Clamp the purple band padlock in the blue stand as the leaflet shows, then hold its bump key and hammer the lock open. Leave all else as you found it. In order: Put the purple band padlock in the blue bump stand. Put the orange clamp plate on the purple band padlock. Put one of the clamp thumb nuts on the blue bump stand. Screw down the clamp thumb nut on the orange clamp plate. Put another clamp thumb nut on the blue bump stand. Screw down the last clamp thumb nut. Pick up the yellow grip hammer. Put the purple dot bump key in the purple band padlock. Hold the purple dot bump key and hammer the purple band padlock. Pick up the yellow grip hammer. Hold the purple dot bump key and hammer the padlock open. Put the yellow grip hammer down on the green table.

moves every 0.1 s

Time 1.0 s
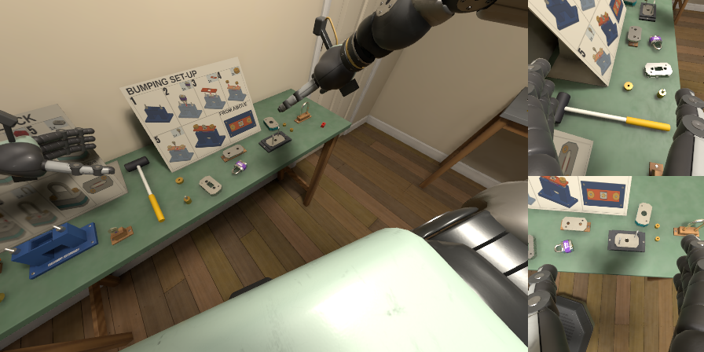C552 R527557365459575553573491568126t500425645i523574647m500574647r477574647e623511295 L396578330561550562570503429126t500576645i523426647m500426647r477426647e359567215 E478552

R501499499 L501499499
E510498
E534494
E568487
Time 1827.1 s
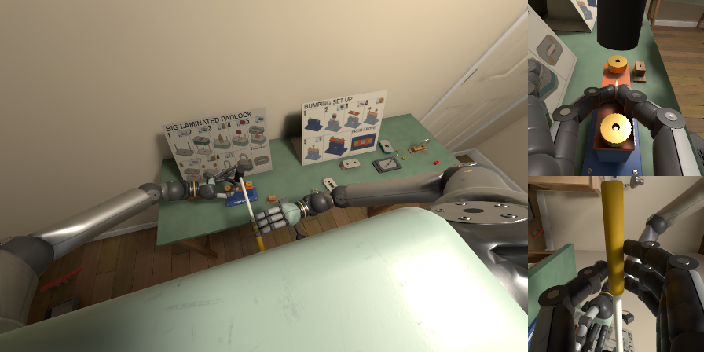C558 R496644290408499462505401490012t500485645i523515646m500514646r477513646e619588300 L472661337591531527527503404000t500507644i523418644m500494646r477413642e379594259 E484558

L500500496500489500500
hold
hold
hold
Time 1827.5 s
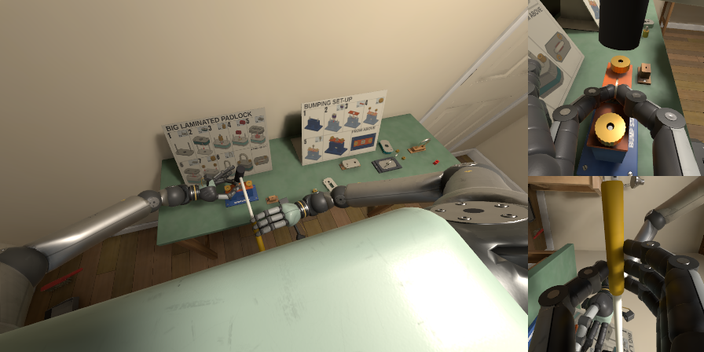C558 R496644291408499462505401490012t500485645i523515646m500514646r477513646e619588300 L472661337589531532533503406000t500507644i523418644m500494646r477413642e378596254 E484558

R509499501
R520499504
R529499506
R533499508
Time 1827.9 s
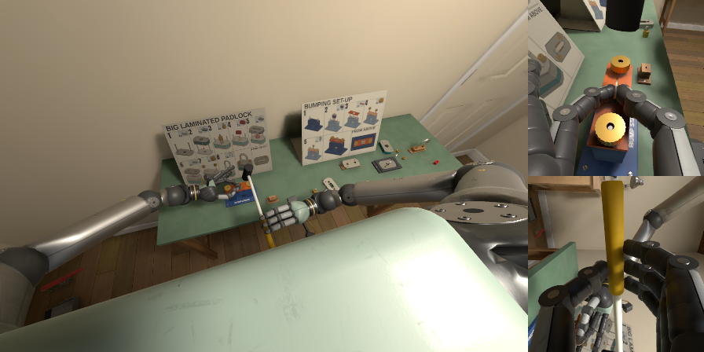C558 R505644293408499462505401490012t500485645i523515646m500514647r477513646e623584298 L472661337589531532533503406000t500507644i523418644m500494646r477413642e378596254 E484558

R538501512500500499500
R542504516500499497500
R543506520501499496500
R542508522501499495500
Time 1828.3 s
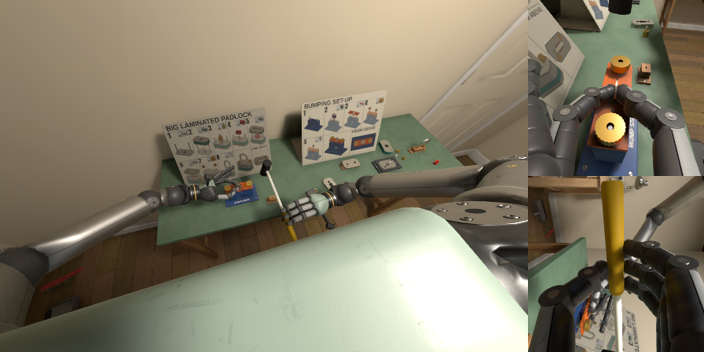C558 R523646301408504461500400490012t500485645i523515646m500514647r477513646e628576295 L472661337589531533533503406000t500507644i523418644m500494646r477413642e378596254 E484558

R541509523500499495500e503486503
R540509523500499495500
R541509525501499494500
R540509523500499494500
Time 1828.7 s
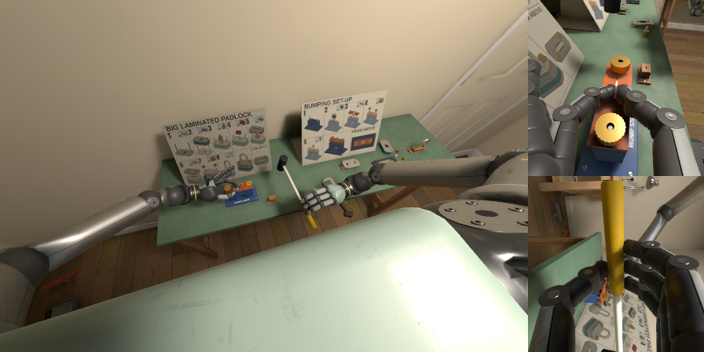C558 R541651312409512460491401491012t500485645i523515646m500514647r477513646e629571296 L472661337589531532533503406000t500507644i523418644m500494646r477413642e378596254 E484558

R538509527500500494500
R531510531499500495500
R516510538497501496500
R502510545496502497500
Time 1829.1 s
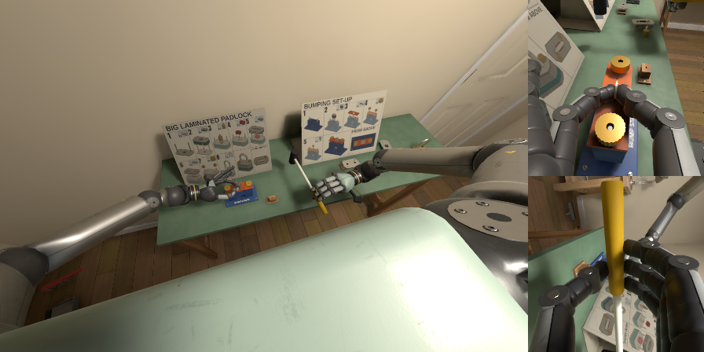C558 R552655327409517461484401495012t500485645i523515646m500514647r477513646e625571302 L472661337589531533533503406000t500507644i523418644m500494646r477413642e377596254 E484558

R493510547495503498500
R490510548495503498500
R490510546495503498500
R490511544496503496500
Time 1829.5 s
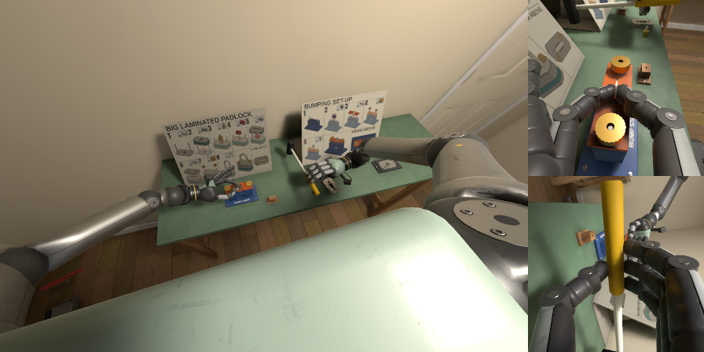C558 R549660348408516464481402504012t500485645i523515646m500514647r477513646e611579314 L472661337589531532533503406000t500507644i523418644m500494646r477413642e378596254 E484558

R491515530500502490500
R490518516505500485500
R492517503508499483500
R493514498510498483500
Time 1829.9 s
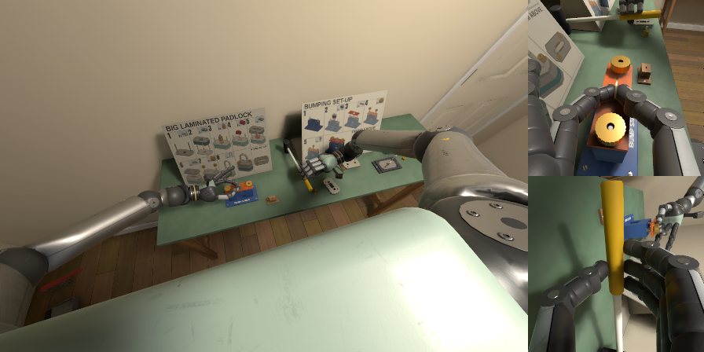C558 R546668354414538465460408498012t500485645i523515646m500514647r477513646e606579319 L472661337589531532533503406000t500507644i523418644m500494646r477413642e378596254 E484558

R493511496512498483500
R492510496512499483500
R493509496511499482500
R493508497511499482500e509484498
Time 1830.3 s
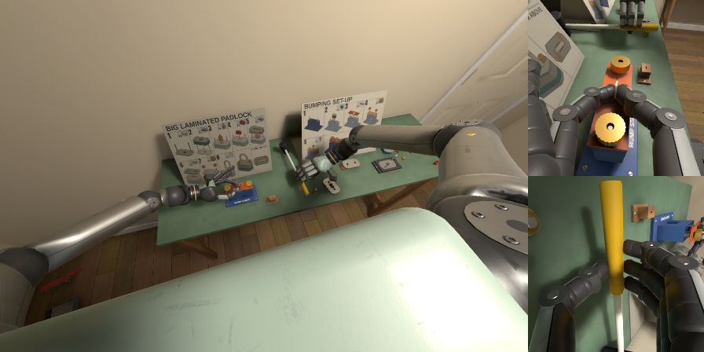C558 R543673353429564472438423482012t500485645i523515646m500514647r477514646e612573317 L472661337589531533533503406000t500507644i523418644m500494646r477413642e378596254 E484558

R492506497510500483500
R492505497510501482500
R492505497509501481500
R492505497508501481500
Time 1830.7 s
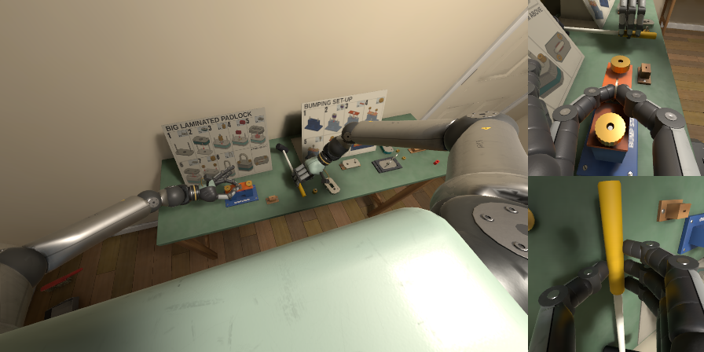C558 R541677353449584482420446474012t500485645i523514646m500514647r477514647e614568317 L472661337589531533533503406000t500507644i523418644m500494646r477413642e378596254 E484558

R491505496507500481500
R492503496506501481500
R492502497505501481500
R492503497505501481500
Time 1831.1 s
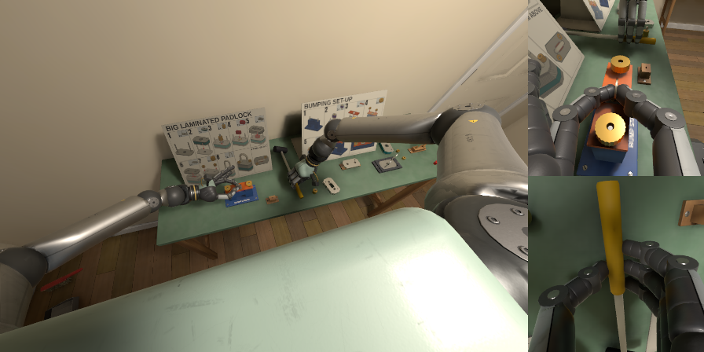C558 R538679352475596490408473471012t500485645i523514646m500514647r477514647e608567322 L472661337589531533533503406000t500507644i523418644m500494646r477413642e378596254 E484558

R493502497504501482500e470499521
R494501497503501484500
R494501498503501485500
R495501498502500486500
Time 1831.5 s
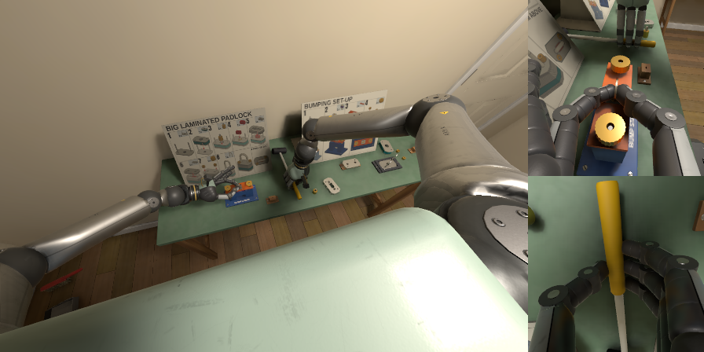C558 R536680351498600496404497472012t500485645i523514646m500514647r477514647e596567330 L472661337589531532533503406000t500507644i523418644m500494646r477413642e378596254 E484558

R496500498501500489500
R497500498501500491500
R498500498501500492500
R499500499501501494500
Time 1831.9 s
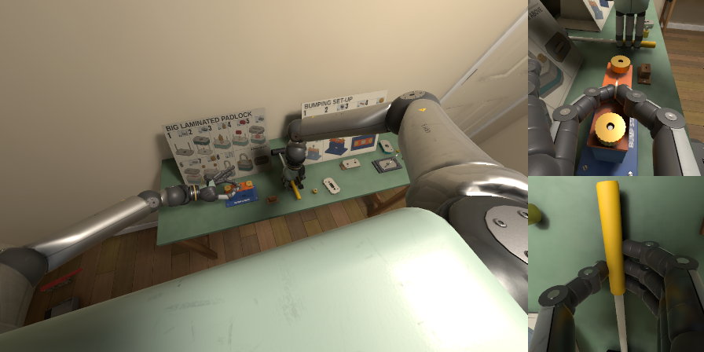C558 R535680351511599497405510472012t500485645i523514646m500514647r477514647e587568334 L472661337589531532533503406000t500507644i523418644m500494646r477413642e378596254 E484558

R499499499
R500499499500500499500
hold
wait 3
R499499498
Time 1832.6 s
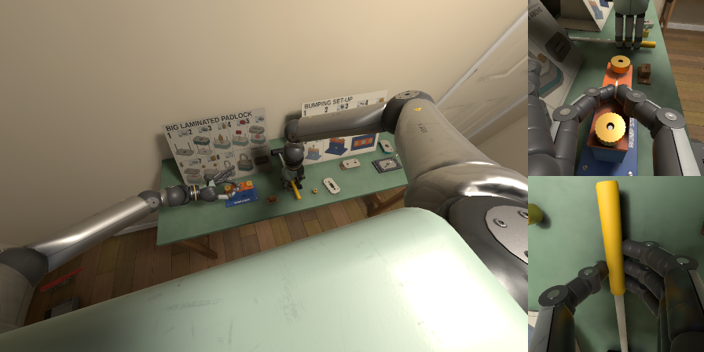C558 R535680351513599497405512472012t500485645i523514646m500514647r477514647e584568335 L472661337589531532533503406000t500507644i523418644m500494646r477413642e378596254 E484558

hold
R500500498
hold
hold
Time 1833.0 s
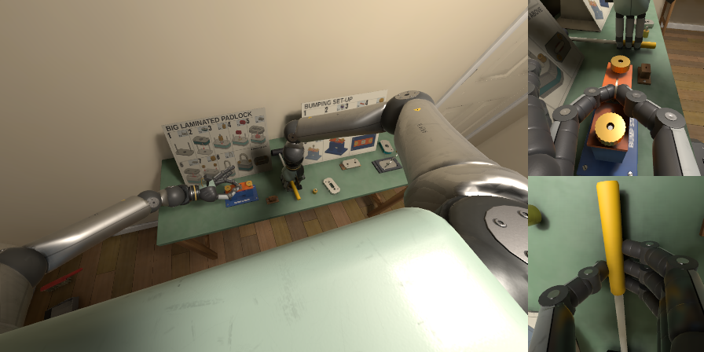C558 R535680351513599497405512472012t500485645i523514646m500514647r477514647e584568335 L472661337589531532533503406000t500507644i523418644m500494646r477413642e378596254 E484558

R500500500500501501500
R500502500501503503500m500489496r500486494
R501503500501503504500
R501502500501502503500
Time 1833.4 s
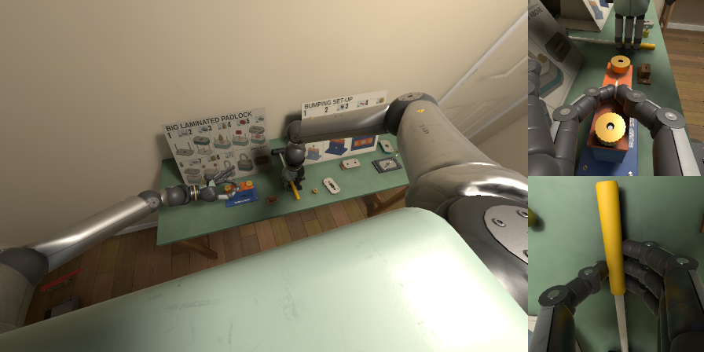C558 R535681351510600498404509475012t500485645i523514646m500514647r477514647e587569334 L472661337589531532533503406000t500507644i523418644m500494646r477413642e378596254 E484558

R501501500501502502500
hold
R500499499
hold
Rt500517493i500491496m500492497r500489496
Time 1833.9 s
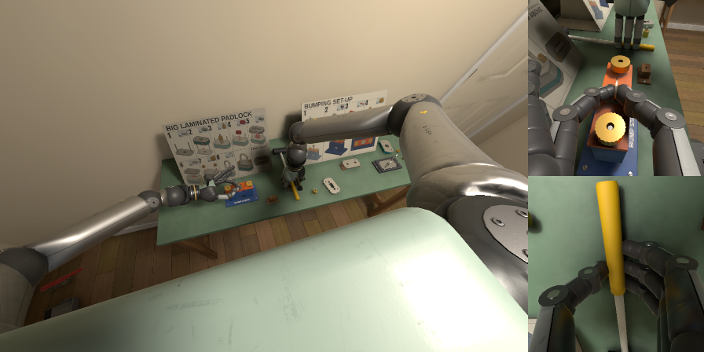C558 R535682351508600499403507477012t500485645i523514646m500514647r477514647e588569333 L472661337589531532533503406000t500507644i523418644m500494646r477413642e378596254 E484558

Rt500506498i500497499m500497499r500496499
Rt500499500i500501500m500501500r500501500
hold
Rt500499500i500501500m500501500
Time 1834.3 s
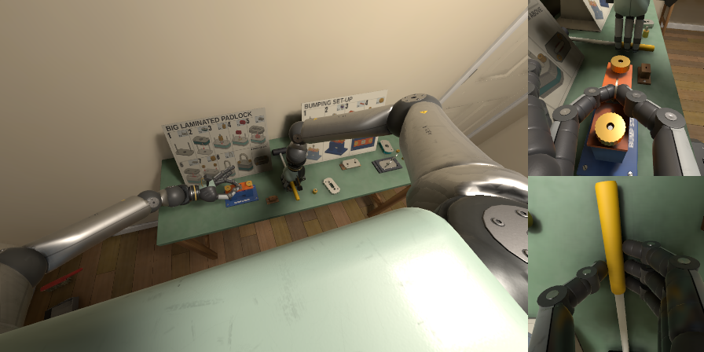C558 R535682351508600499403507477015t500483645i523516646m500516647r477516647e588569333 L472661337589531532533503406000t500507644i523418644m500494646r477413642e378596254 E484558

Rr500501500
Rt500497500i500503500m500503500r500503500
Rt500493499i500506500m500506499r500507499
Rt500491499i500508500m500507499r500509499
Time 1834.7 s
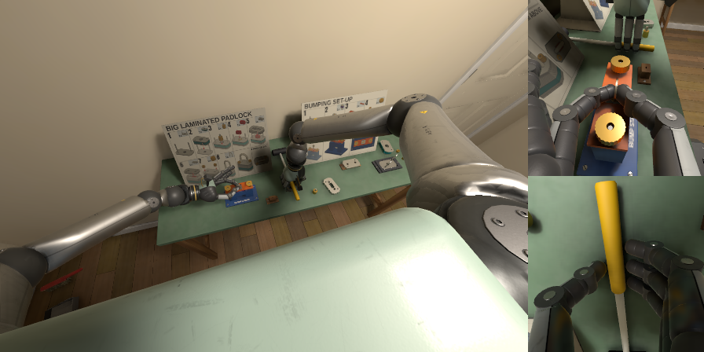C558 R535682351508600499403507477023t500479645i523520646m500520646r477521646e588569333 L472661337589531532533503406000t500507644i523418644m500494646r477413642e378596254 E484558

Rt500494500m500505500r500505500
Rt500497500i500503500
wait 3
R500498499
R500494499
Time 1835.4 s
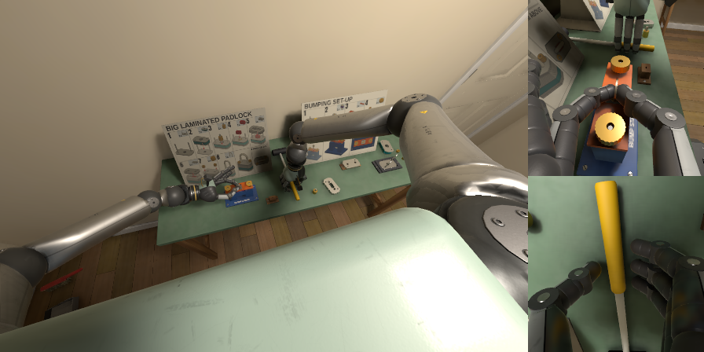C558 R535681351508600499403507477031t500475645i523524646m500524647r477524647e588569333 L472661337589531532533503406000t500507644i523418644m500494646r477413642e378596254 E484558

R500489499
hold
R500497499
hold
hold
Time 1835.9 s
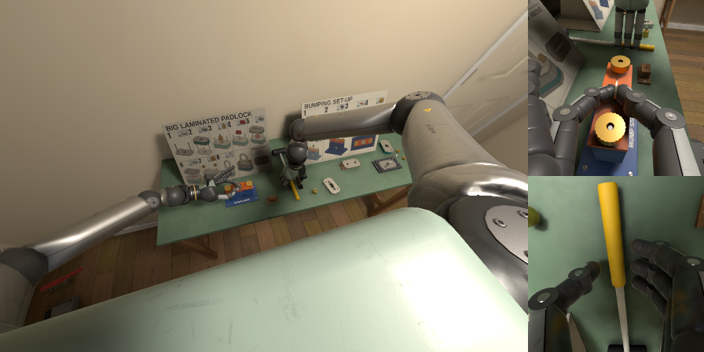C558 R535679351508600499403507477031t500475645i523524646m500524647r477524647e589567333 L472661337589531532533503406000t500507644i523418644m500494646r477413642e378596254 E484558

hold
R501500499502499502500t500502500i500499500m500498500r500498500
R501501498503498504500m500499500r500499500
R502503497503498505500t500506498i500497499m500497499r500497499
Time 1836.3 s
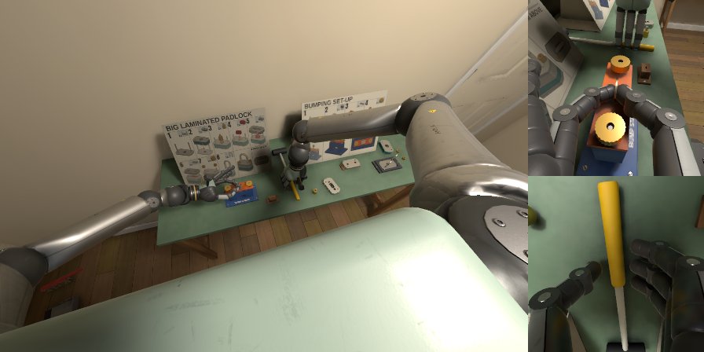C558 R535679351504600501403504475028t500476645i523523646m500523647r477523647e591567332 L472661337589531532533503406000t500507644i523418644m500494646r477413642e378596254 E484558

R502503498503498506500t500501500i500498500m500499500r500498500
R501506499503498504500t500503499i500499500m500498500r500498500
R500508499502499502500t500499501m500500501
R500506499
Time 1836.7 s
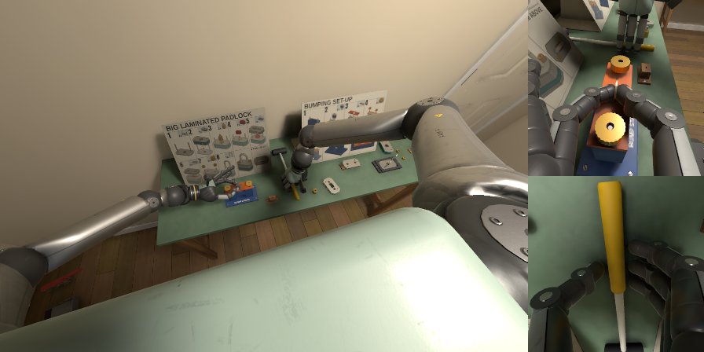C558 R535682351499600505404500474025t500478645i523521646m500521647r477521646e595569330 L472661337589531533533503406000t500507644i523418644m500494646r477413642e378596254 E484558

hold
Ri500500501m500501500
Rr500501500
Rt500501500m500498500r500499500
Rt500505500i500497501m500495500r500495500
Ri500496501
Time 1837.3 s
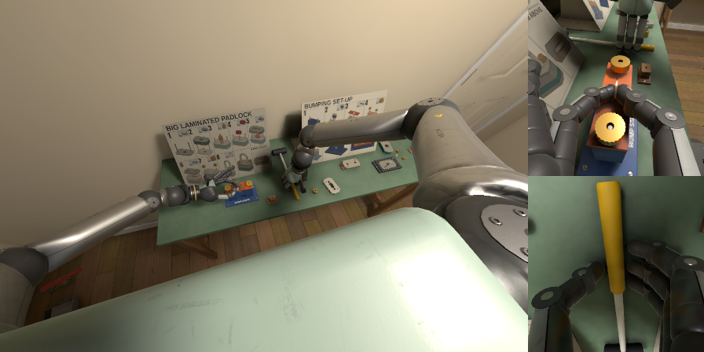C558 R535682351499600504404500474021t500480645i523521646m500519647r477519647e596569330 L472661337589531533533503406000t500507644i523418644m500494646r477413642e378596254 E484558

Rt500505500m500494500r500495500
Rt500505500i500495500m500494500r500495500
Rt500505500i500494500m500494500r500495500
Rt500500499m500499500r500499500
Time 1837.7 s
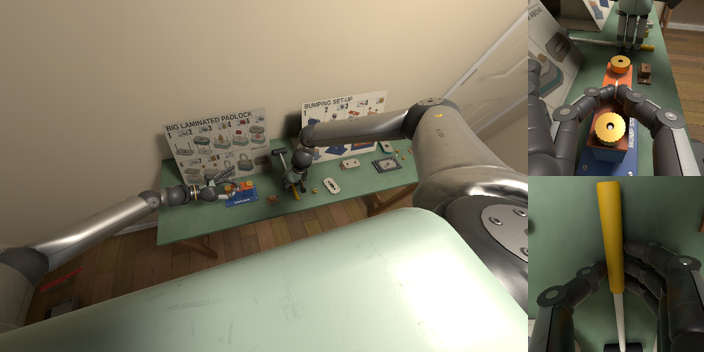C558 R535682351499600504404500474014t500483646i523517647m500515648r477515647e596569330 L472661337589531533533503406000t500507644i523418644m500494646r477413642e378596254 E484558

Rt500499500i500495500m500500499
Ri500494500
hold
Rt500505498i500498499m500497499r500497499
Rt500514494i500494497m500492497r500493497
Rt500522490i500490496m500488496r500489496
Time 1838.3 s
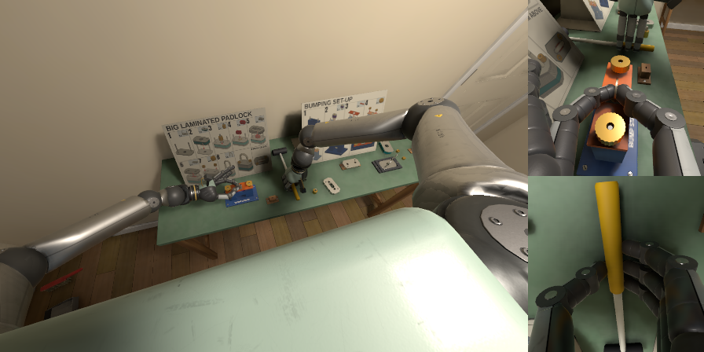C558 R535682351499600504404500474013t500483645i523514646m500514646r477514646e596569330 L472661337589531532533503406000t500507644i523418644m500494646r477413642e378596254 E484558

Rt500523489i500488495m500487495r500488495
R501501499i500488496
hold
Rt500521490
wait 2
R501498499499501503500
R502496500498502507500
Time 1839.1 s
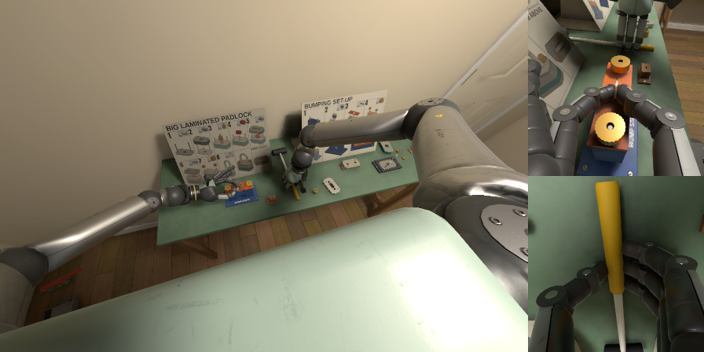C558 R535682351497600504403498474012t500484644i523514646m500514646r477514646e597569329 L472661337590531532533503406000t500507644i523418644m500494646r477413642e378596254 E484558

R503496500497501511500e519496490
R504496500498500513500e523495487
R505496501498500516500
R506496501497500518500
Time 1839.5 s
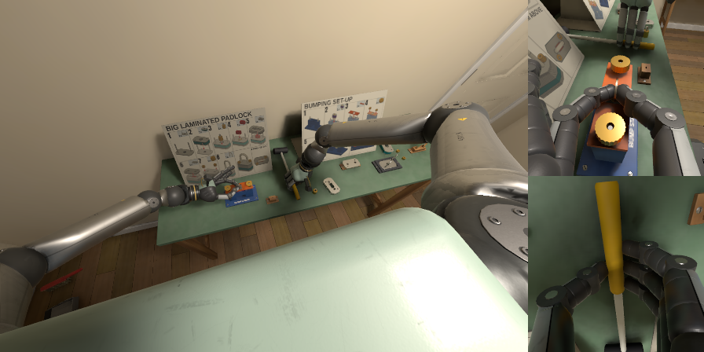C558 R536681351478598500405479475012t500484644i523514646m500514646r477514646e607567323 L472661337589531532533503406000t500507644i523418644m500494646r477413642e378596254 E484558

R506496501497499519500
R507496501496499520500
R506496501496499520500
R506495501495499520500
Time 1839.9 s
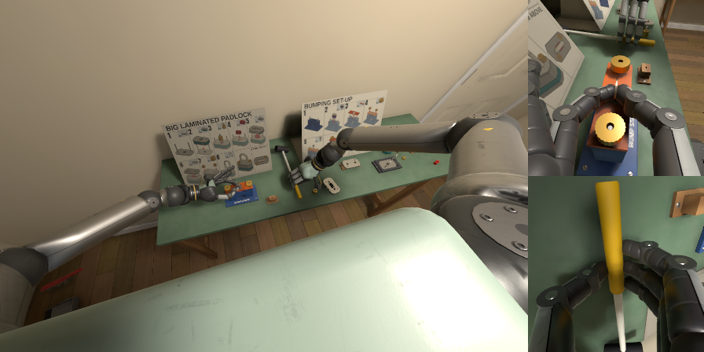C558 R538679352452587494416452476012t500484644i523514646m500514646r477514646e616568315 L472661337589531533533503406000t500507644i523418644m500494646r477413642e378596254 E484558

R507495501495499520500
R508495501494500519500
R507494501493500518500
R506493501493500518500
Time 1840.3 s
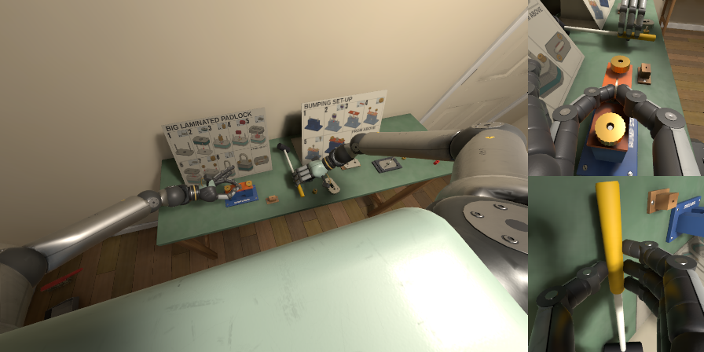C558 R541677353429569486433428482012t500484644i523514646m500514646r477514646e618571312 L472661337589531533533503406000t500507644i523418644m500494646r477413642e378596254 E484558

R506493500492500518500
R506492500491500518500
R506490501491501518500
R506489501490501518500
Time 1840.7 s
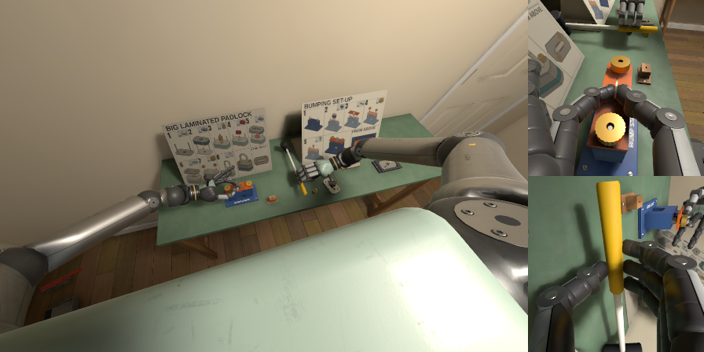C558 R543673354413545479455411493012t500484644i523514646m500514646r477514646e615578312 L472661337589531533533503406000t500507644i523418644m500494646r477413642e378596254 E484558

R506489501490501517500
R505488502490502517500
R504486501490502517500
R504483498491502517500
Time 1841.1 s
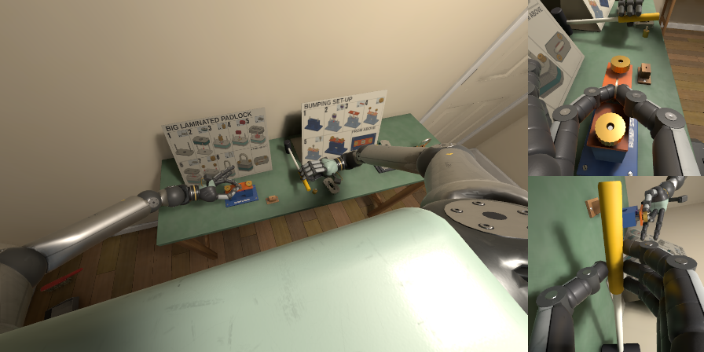C558 R546668355405518476479403509012t500484644i523514647m500514646r477513646e609587312 L472661337589531533533503406000t500507644i523418644m500494646r477413642e378596254 E484558

R505478489495501516500
R506474478498500514500
R504475468502499509500
R503477460505498504500
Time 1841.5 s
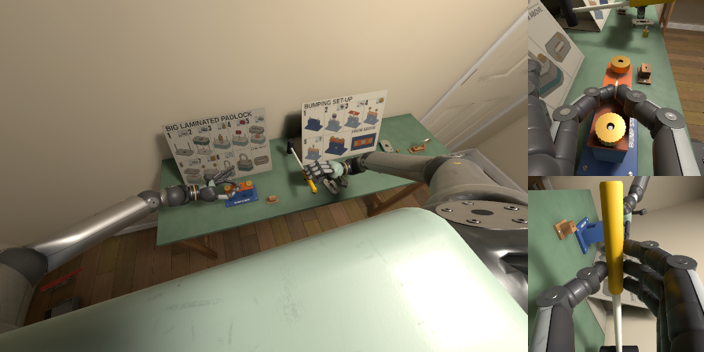C558 R548657346403499476498401513012t500484644i523514647m500514646r477513646e615588305 L472661337589531532533503406000t500507644i523418644m500494646r477413642e378596254 E484558

R503479459506497502500
R502481462505497502500
R501484467505497502500i500487494m500487495r500490497
R501486470504498502500
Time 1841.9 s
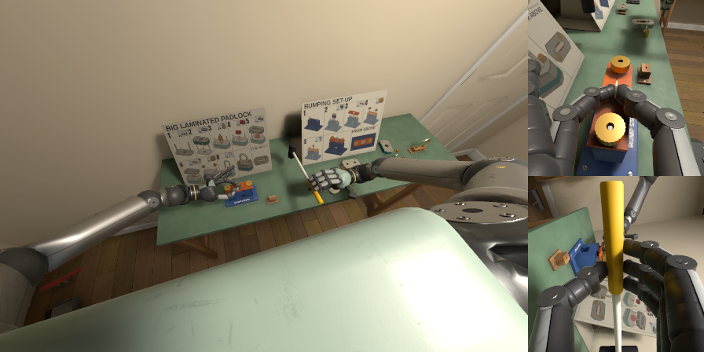C558 R549650331404498472500400506012t500484644i523514647m500514646r477513646e626579297 L472661337589531533533503406000t500507644i523418644m500494646r477413642e377596254 E484558

R502488474504498501500
R502489478503498501500
R501491483503499501500
R500493486502499501500
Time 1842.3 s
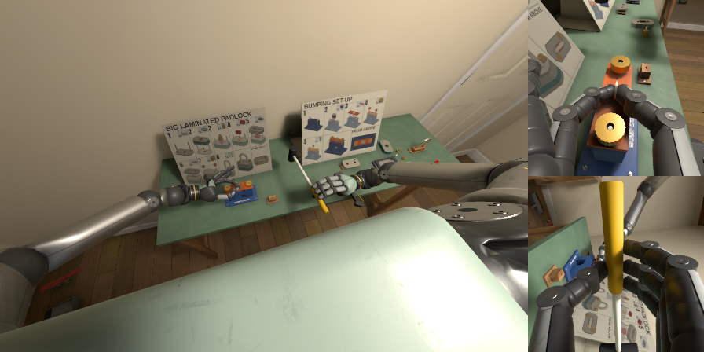C558 R550645321405498470501400502012t500484644i523514646m500513646r477513646e631573292 L472661337589531533533503406000t500507644i523418644m500494646r477413642e378596254 E484558

R499495492502499501500
R499498496
hold
hold
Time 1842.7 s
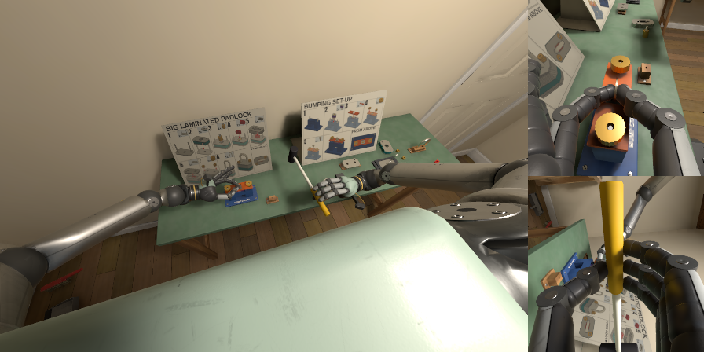C558 R550644319405498469502400501012t500484644i523514646m500513646r477513646e631572292 L472661337589531532533503406000t500507644i523418644m500494646r477413642e378596254 E484558

R491498494501500500500
R482498488502499499500
R473498483503499499500
R468497481504500500500e500500500
